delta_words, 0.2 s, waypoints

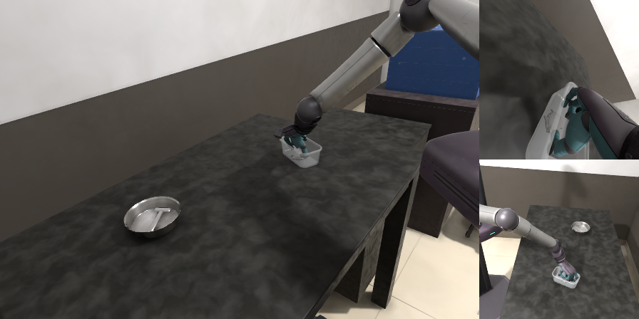R 158 524 957, 21 97 9, -40 0 92, 32, tips 16 15 108, 16 79 108, 7 44 74, -10 41 66, -22 39 60. Camera 537, -5 48 88, 100 9 0

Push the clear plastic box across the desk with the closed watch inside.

R left 25 away 35 ccw 2 open 1t501499500i500500500m500500499r500500499l500500500
